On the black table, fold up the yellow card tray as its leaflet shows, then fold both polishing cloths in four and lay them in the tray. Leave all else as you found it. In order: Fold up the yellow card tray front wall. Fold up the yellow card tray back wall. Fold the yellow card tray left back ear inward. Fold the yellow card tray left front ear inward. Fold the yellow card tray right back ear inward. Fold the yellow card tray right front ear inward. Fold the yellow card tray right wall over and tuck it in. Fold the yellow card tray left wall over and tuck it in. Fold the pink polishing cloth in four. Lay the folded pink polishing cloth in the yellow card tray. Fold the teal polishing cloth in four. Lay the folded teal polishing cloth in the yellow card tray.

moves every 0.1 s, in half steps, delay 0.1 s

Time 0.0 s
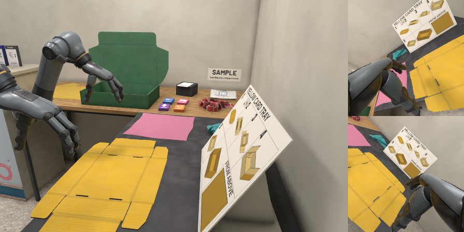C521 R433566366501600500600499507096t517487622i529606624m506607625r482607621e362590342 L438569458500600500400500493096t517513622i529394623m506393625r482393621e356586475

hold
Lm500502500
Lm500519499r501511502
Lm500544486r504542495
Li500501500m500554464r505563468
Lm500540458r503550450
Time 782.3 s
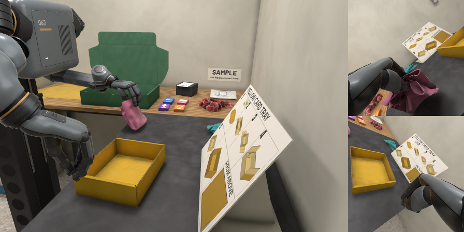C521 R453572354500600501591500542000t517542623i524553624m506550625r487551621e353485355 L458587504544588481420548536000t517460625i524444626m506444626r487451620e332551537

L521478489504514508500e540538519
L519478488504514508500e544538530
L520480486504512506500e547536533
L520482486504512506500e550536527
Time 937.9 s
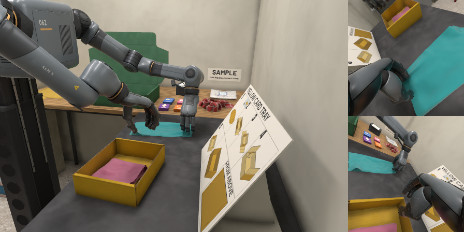C521 R476580428511599508579486560034t517521623i526572625m506571625r485572621e404485354 L516609493505596529518471594034t517479623i526428625m506428625r485428621e450547549

L499510497
L497502490
L498490489
L496482492
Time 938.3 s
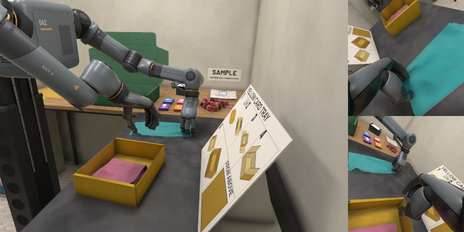C521 R476580428511599508579486560034t517521623i526572625m506571625r485572621e404485354 L516611493505596529518471594034t517479623i526428625m506428625r485428621e450547548

L491468496498500499500
L485462499496500500500e492504516
L489474500
L496490500
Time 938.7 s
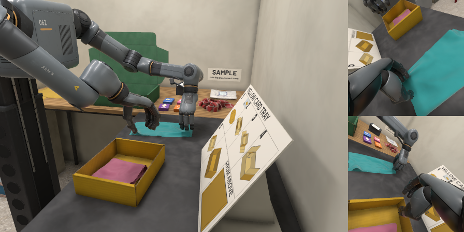C521 R476580428511599508579486560034t517521623i526572625m506571625r485572621e404485354 L514604492506596527518473594034t517479623i526428625m506428625r485428621e449547551

hold
hold
R489496468499504502500 L492492504497496501500
R478490434499506504500 L485482507495494502500
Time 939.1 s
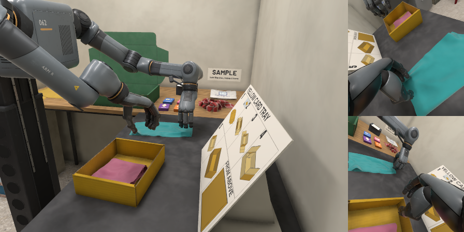C521 R476580427511599508579486560034t517521623i526572625m506571625r485572621e402484354 L514604492505596527518473595034t517479623i526428625m506428625r485428621e448548552

R472486417497506503500 L479478509493494502500
R471488419497506503500 L480478507494494500500
R478492434499506504500 L483484506496494500500
R487494450499506502500 L488490504496496500500
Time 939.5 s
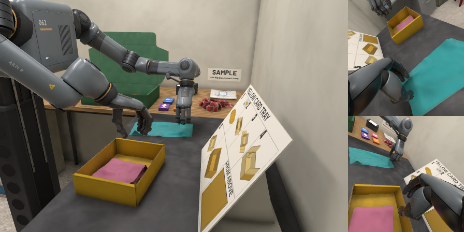C521 R470578410509599506582489556034t517521623i526572625m506571625r485572621e388480352 L509599493504597523513477596034t517479623i526428625m506428625r485428621e445549556

R490496458e453504495 L492494504496496500500
R488496459497504503500e448510496 L493492502497496501500
R477498448496504505500e437514498 L487492501497496501500
R470494437496504505500e428514499 L485490501496494500500
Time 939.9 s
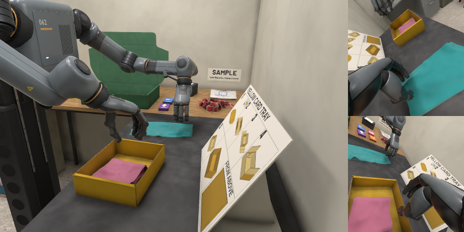C521 R469577401508600505584490553034t517521623i526572625m506571625r485572621e378481351 L508598494502598520510480597034t517479623i526428625m506428625r485428621e443549559

R468494430498506506500e428518503 L483492500494492500500
R471492423498506506500e433512507 L483490500494492500500
R475488420496506505500e439508509 L483490500495492502500
R473488417496508505500e451502511 L481492499495492502500
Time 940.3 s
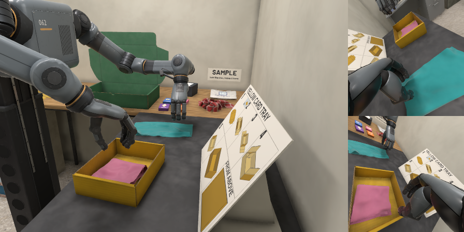C521 R462575386505600504587493549034t517521623i526572625m506571625r485572621e363484352 L504596493501599516505484599034t517479623i526428625m506428625r485428621e439551562

R473490419496508505500e462498511 L480492501494492500500
R474490422496506505500e470494510 L482492502494490500500
R476490427499506504500e473500509 L483494500496492500500
R479492432499506504500 L484498498496492500500
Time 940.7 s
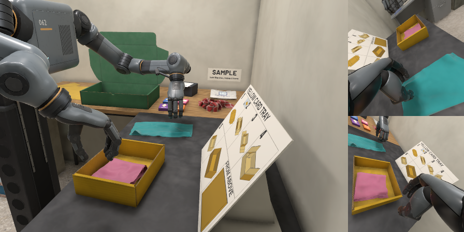C521 R456573369503600501589497545034t517521623i526572625m506571625r485572621e356484354 L500594493500599512498488599034t517479623i526428625m506428625r485428621e435553565

R482492435499506504500 L485498499496492500500
R481492442499506504500 L487498500496494500500
R483494453497504503500 L489498500497496501500
R491496473
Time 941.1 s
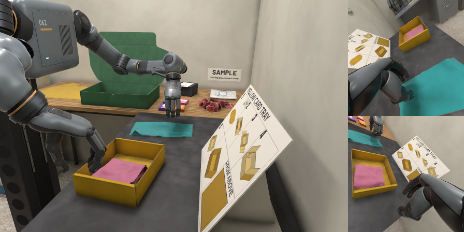C521 R452572356501600501591499541034t517521623i526572625m506571625r485572621e352485356 L497594493499600509493491599034t517479623i526428625m506428625r485428621e432554567

R497498490499502502500 L497500501500498500500
hold
hold
hold
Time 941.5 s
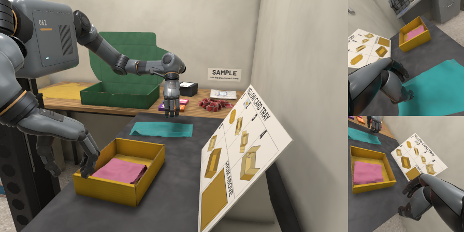C521 R451571354500600500591500540034t517521623i526572625m506571625r485572621e352485356 L496594493499600509492491599034t517479623i526428625m506428625r485428621e432554567

L500498496496502499500
L499496487493502495500
L494494476488504493500e491506501
L490490464481506489500e485506505
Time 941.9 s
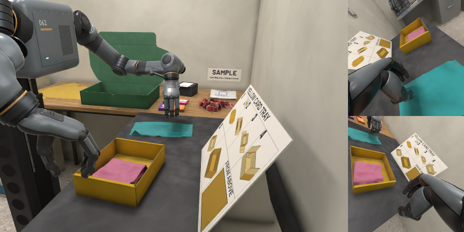C521 R451571354500600500591500540034t517521623i526572625m506571625r485572621e352485356 L496593490502600504494496600034t517479623i526428625m506428625r485428621e431555567

L487486455473506486500e480506507
L486478446466506483500e478508509
L484468441460504481500e473512509
L481458437456500479500e468514511
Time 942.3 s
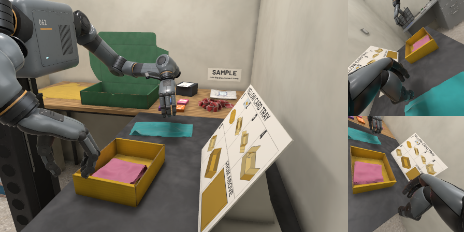C521 R451571354500600500591500540034t517521623i526572625m506571625r485572621e352484356 L493588478514597480499521598034t517479623i526428625m506428625r485428621e426557569

L480450439453496478500e463512512
L481440444451490477500e459512512
L483434453450482479500e455512513
L489430466451474484500e453512512
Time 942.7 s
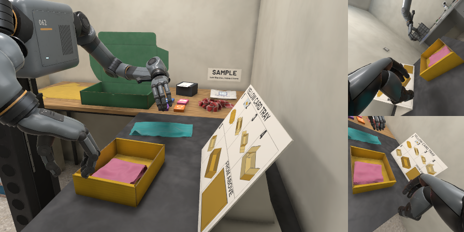C521 R451571354500600500591500540034t517521623i526572625m506571625r485572621e352484356 L490575465531581450498553585034t517479623i526428625m506428625r485428621e418559572

L496434483453468489500i500501500e449512511
L503442503458460493500e447512510
L507456520464454499500e445510511
L511474534472450507500
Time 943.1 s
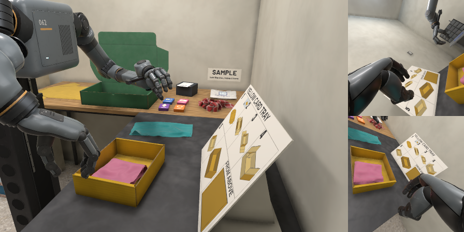C521 R451571354500600500591500540034t517521623i526572625m506571625r485572621e352485356 L491562464550562440480576562034t517479623i526429625m506428625r485428621e408560575

L510496547481446516500e444506507
L504518557489446524500e446504507
L494542562500450530500e448502508
L483556562504454534500e450500507
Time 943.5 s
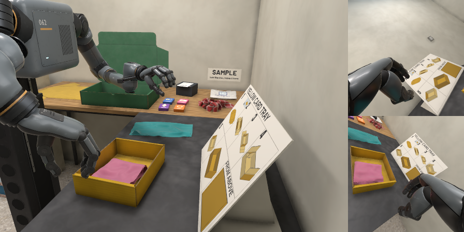C521 R451571354500600500591500540034t517521623i526572625m506571625r485572621e352485356 L492565476560566456448575541034t517479623i526429625m506428625r485428621e397561577

R500500500 L469568561510458540500e453498506
L457574557516466542500e457496505
L446574548518474543500e464494506
L439568543519480541500e468492505
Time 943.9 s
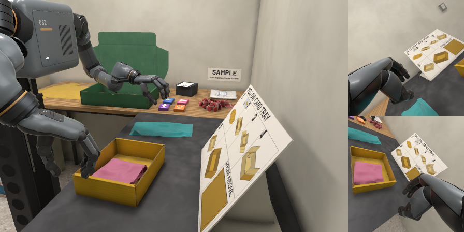C521 R451571354500600500591500541034t517521623i526572625m506571625r485572621e352485356 L485579487549583475423555531034t517479623i526429625m506428625r485428621e390560578

L437562536519486539500e473494505
L440552529516490536500e478496502
L445540522514494531500e482496502
L455528517512496524500e487496501
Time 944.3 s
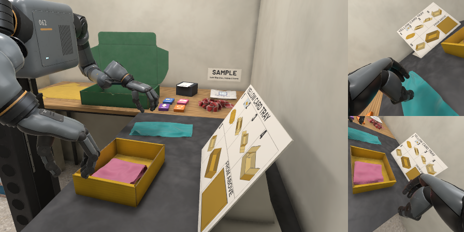C521 R451571354500600500591500540034t517521623i526572625m506571625r485572621e352485356 L470592496524597491407525528034t517479623i526429625m506428625r485428621e382558579

L470518512510498514500e493498502
L485510505504500508500e497500501
hold
hold
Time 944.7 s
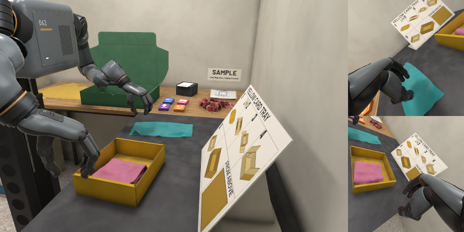C521 R451571354500600500591500540034t517521623i526572625m506571625r485572621e352485356 L465595498516598495406517528034t517479623i526429625m506428625r485428621e381558580

hold
hold
Lt498514500i500504500m500504501r500504501
Lt498511502
Lt497515501i500504501m500504501r500505500
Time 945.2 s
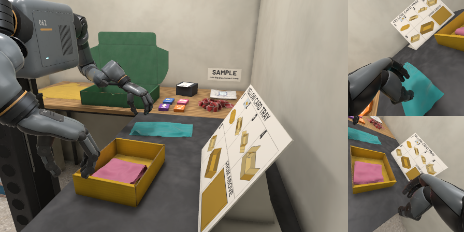C521 R451571354500600500591500540034t517521623i526572625m506571625r485572621e352485356 L465595498517598495406517528038t516485624i526431625m506430625r485430622e381558580

Lt498514499i500504500m500505499r501506499
Lt497516498i500504500m500506499r501506499
Lt498514498i500505500m500506499r500505499
Lt498510498i500505500
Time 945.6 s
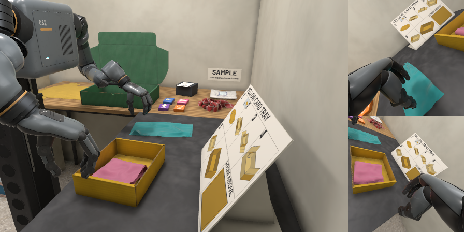C521 R451571354500600500591500540034t517521623i526572625m506571625r485572621e352485356 L465595497517598495406517528051t513504623i525436625m506437625r486437621e381558580

Lt499511497m500502500
Lt499511496r500501500
hold
hold
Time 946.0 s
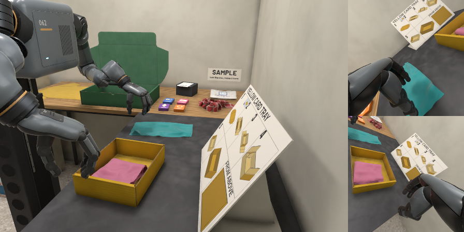C521 R451571354500600500591500540034t517521623i526572625m506571625r485572621e352485356 L465595497517598495406517528061t511517620i525440625m506439625r486439621e381558580

R499500502501494496500 L498504499502494505500
R499502504505488493500 L497510497504490512500
R500502504505486491500 L496514494504490517500
R500504504505486491500 L496520492504490517500
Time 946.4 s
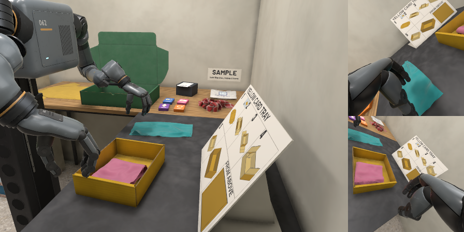C521 R451572354503600502589496546034t517521623i526572625m506571625r485572621e352486356 L465596497511599497404512524064t511520618i525440625m506439625r486440621e383561577

R500504504505484491500 L498524495503490516500
R500502504505484491500 L497528497503490516500
R500502506505486491500 L499528497503490516500
R500502506505486491500 L499530497503490514500
